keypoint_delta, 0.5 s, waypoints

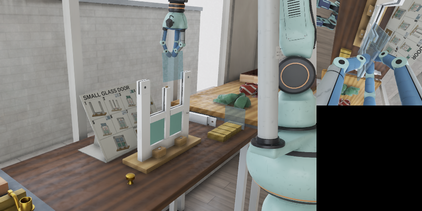R 58 108 1074, -5 100 6, -68 -8 73, 6, tips 0 -6 145, 11 8 147, -11 8 147. Base. Camera 525, 0 28 96, 100 -1 0

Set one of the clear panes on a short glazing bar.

R450517482497499501493499496t500520486i493483492m508484492 B500500500
